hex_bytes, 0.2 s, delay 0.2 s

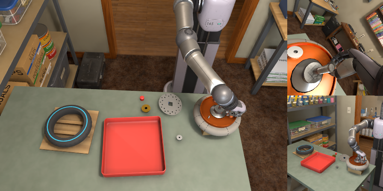R 375 862 519, 0 100 0, 99 0 14, 20, tips 14 23 104, 20 56 105, 5 55 106, -8 35 47. Base. Camera 984, 0 81 58, 100 0 0

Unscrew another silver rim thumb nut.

8047F77F6803805C38AC9800800800800800800800800800800800800800800800
